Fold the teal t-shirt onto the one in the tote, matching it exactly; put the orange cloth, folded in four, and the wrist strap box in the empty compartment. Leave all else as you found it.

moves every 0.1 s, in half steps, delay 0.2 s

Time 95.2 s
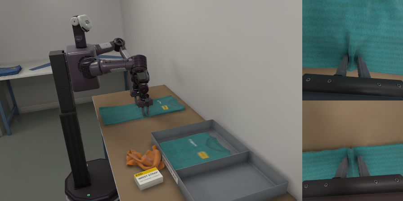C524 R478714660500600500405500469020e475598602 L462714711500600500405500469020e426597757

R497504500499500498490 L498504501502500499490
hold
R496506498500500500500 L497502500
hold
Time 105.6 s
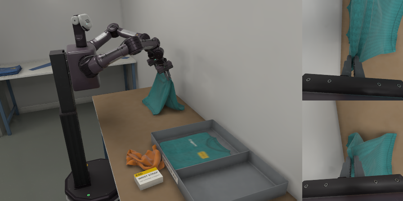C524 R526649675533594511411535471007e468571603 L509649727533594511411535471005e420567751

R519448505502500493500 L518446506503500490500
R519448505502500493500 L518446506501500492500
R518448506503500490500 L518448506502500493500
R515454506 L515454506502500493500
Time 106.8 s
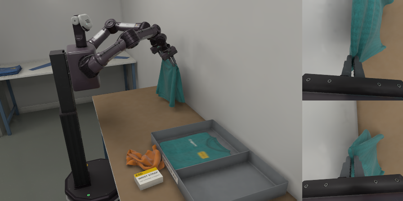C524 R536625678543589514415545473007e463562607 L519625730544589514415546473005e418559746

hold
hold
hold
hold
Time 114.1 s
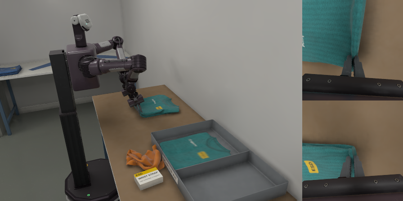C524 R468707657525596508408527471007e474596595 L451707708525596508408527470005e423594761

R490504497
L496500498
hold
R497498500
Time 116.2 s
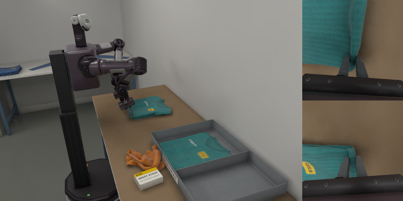C524 R452709652524597508408525470022e474600598 L435709703524597508408525471022e425599759

R490492497 L492492499
R493490498 L492490499
R493490498 L493490498
L495494496
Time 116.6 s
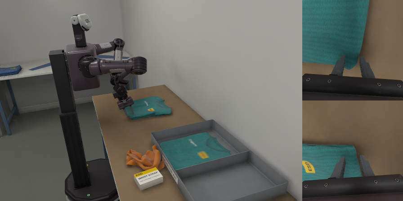C524 R450707651524597508408525470035e474600598 L434707703524597508408525471035e425598759

hold
hold
hold
R496486498500500503503 L494488499500500500503
R493474498498500504507 L492474499500500503507
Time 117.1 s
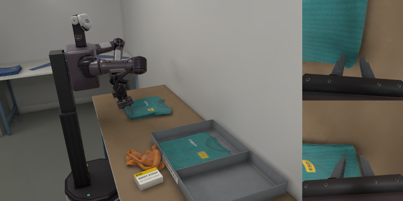C524 R450706651524597508408525470035e474599598 L433706702524597508408525471035e426598758

R492462496498500504500 L489462499499500506500
R492452496498500507510 L492452499498500507511
R496444495498502507500 L493446501499502508500
R498442494499506508500 L496444501499504508500
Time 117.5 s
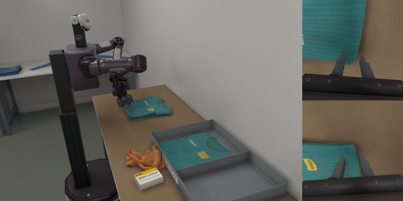C524 R449701650522597507407523470035e474596597 L432701702522597507407523471037e424594759

R504444492499512506500 L501444504499510506500
R511448491501518502500 L509446508502518503500
R519450492504522502500 L519450511504522502500
R530452489504522502500 L525452513504522502500
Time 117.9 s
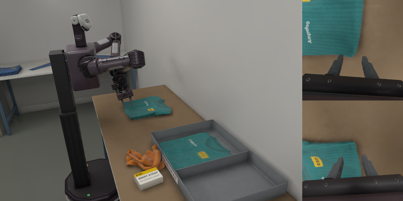C524 R449689649517598505405517475045e472588590 L432689703517598505405518474046e419586763

R539454488503520500500 L536454517506520501500
R544456488503520500500 L544456521504520499500
R553458487503522500500e473484455 L552458525503520500500
R560462486503522500500e469476461 L559460527504520502500
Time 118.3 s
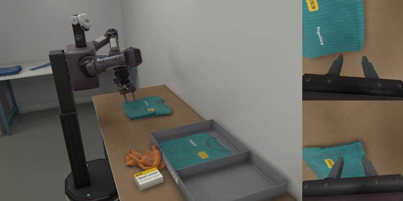C524 R455678647517598505402517491045e468583580 L438678706517598506402517491046e413579766

R567466486504520502500e473474468 L567464531504522502500e483482501
R572468485503520500500e482484476 L571468533503522500500
R567476486503518500500e489496483 L569474530503518500500
R561482488503516500500 L562482528503514500500
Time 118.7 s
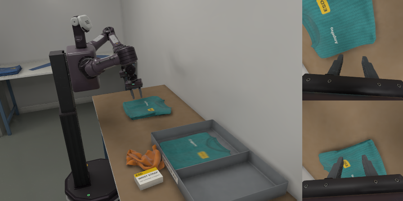C524 R469670644516599506402516507045e461578571 L451670712517598505402516507046e408575768

R550486489502512499500 L548488523503512500500
R534492491500508500500 L532492515502508499500
R515496496500504500500 L516494508502504499500
hold
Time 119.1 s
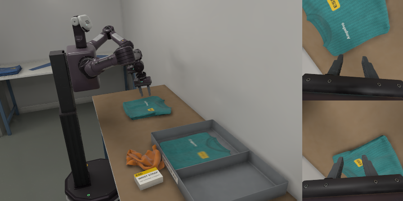C524 R483666641516598506403515519045e459578567 L465666718516599505403515519046e408573767

hold
hold
B500499500
B500491500
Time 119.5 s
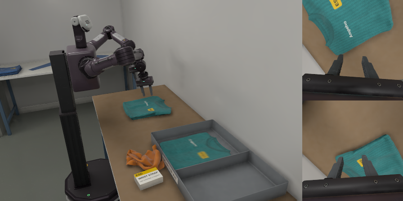C524 R485665640516599505403515521045e459578567 L468665719517598506403515521046e409573767

B501477500
B501464500
B501458499
R501500489 B500459499
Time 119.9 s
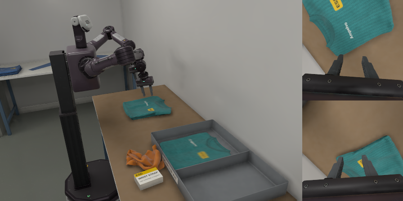C524 R486665638517598505403515521045e461578563 L468665717517598505404516521046e410573763

B500468499
B500483500
hold
hold
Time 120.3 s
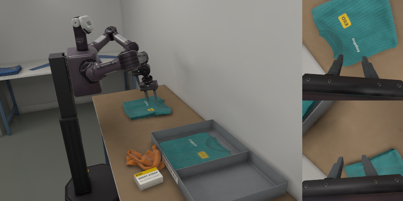C524 R493666618516599506403514522045e466578547 L475665696517598506404515522046e416573746

hold
hold
hold
hold
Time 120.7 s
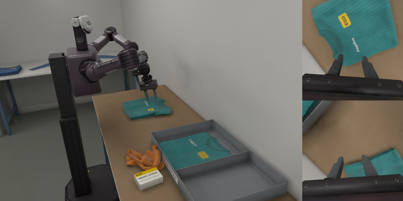C524 R492665621517599505403515521045e467577547 L474665699517598505403516521046e415573746

hold
hold
hold
R501500504499494498500 L494498502499494498500
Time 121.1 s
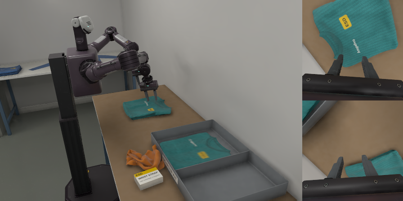C524 R492665618516599505403515521045e466578546 L475665697517598506404515522046e416573745

R505500504499488498500 L490498503497488500500
R508502507497484500500 L485500504497482500500
R510504513496478498500 L481500505496478498500
R512506516494470499500 L478500507496472498500
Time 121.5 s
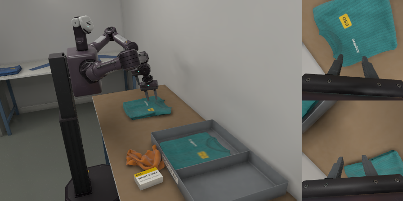C524 R493665620517598505403516517045e466578546 L474665698517598506403516517046e415573746

R516506518494466499500 L475500510494466499500
R518508519495466496500 L475500510493464498500
R518508519495466496500 L475500507493466498500
R516508518493464498500e511492530 L478498507494464499500
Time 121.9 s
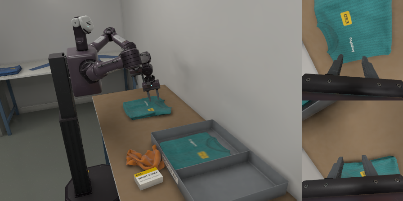C524 R497667623516599505401516495045e469577551 L470665699517598506402517495046e412575749

R516510518493464498500e511492530 L478498507494464499500e488492504
R516510521496464498500e512498529 L478500507493466498500e483482501
R515512519496466498500 L481498508495466496500
R515514519495466496500 L482498506494464499500
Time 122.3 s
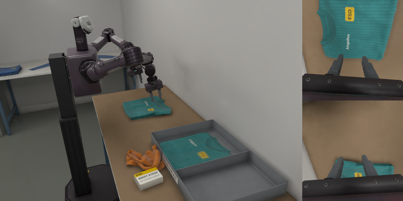C524 R501669627516599505407517468045e471576556 L465665701516599505407517468046e409575751

R516514521495464496500 L485498507494464499500
R516512521493464498500 L485500507493466498500
R516512521493466498500 L486500505493466498500
R513514520496466498500 L488500504496466498500
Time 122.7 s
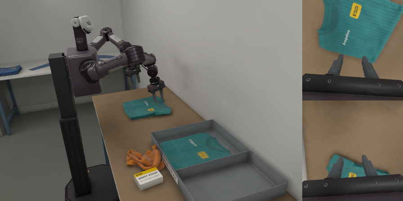C524 R505672632517598505419517443045e473576562 L461665703516599506419516443046e406575753

R513516520496466498500 L489498506496464498500
R513516520496466498500e508500537 L491498505493464498500
R514516522494464499500 L491498505493466498500
R513518523494464499500 L491500505493466498500e494500502
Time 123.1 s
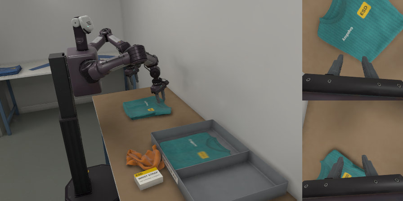C524 R508676636516599505438514423045e475577568 L459665704516598506438515423046e403577755

R512520521494466499500 L492500506494464499500e496498501
R514520522496466498500 L492498503496464498500e497494500
R513522523496464498500 L492498503495466496500e492488499
R510524523494464499500e508520537 L492498503493466498500e493490498
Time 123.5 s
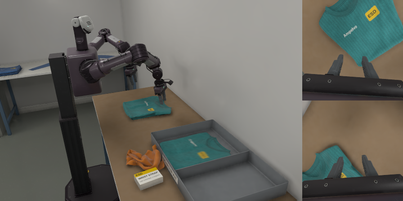C524 R512680642515599505461510409045e477577576 L458666706516599505461511408046e401577756

R510524523494464499500e510530533 L492498503494466499500
R511524524496466498500e509528534 L494498502494466499500
R513526523496466498500e507526535 L494498502493464498500
R511528524494464499500e507532535 L494500502495464496500
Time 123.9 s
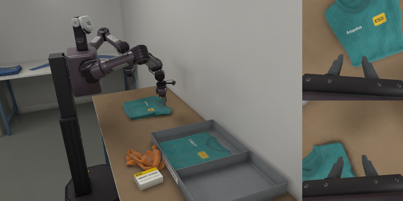C524 R515686647514599505488507401045e478581583 L456665707516598505487507401046e399575756

R510528525494466499500e505532536 L494500502496466498500
R510524523496470498500e503528533 L497498502494470499500
R506520518496474498500e502530526 L498498501496474498500
R503516513497480500500 L497498500497480500500
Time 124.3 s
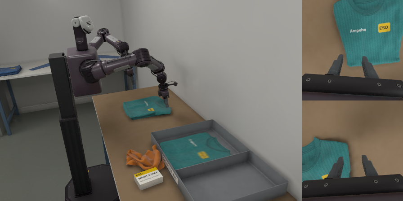C524 R518692653513599504515502401045e480587591 L456666708517598505515503401046e398576757

R503510508499488498500 L496498498497488500500
R502504503499494498500 L498498497499494498500
R499500498500498500500
hold
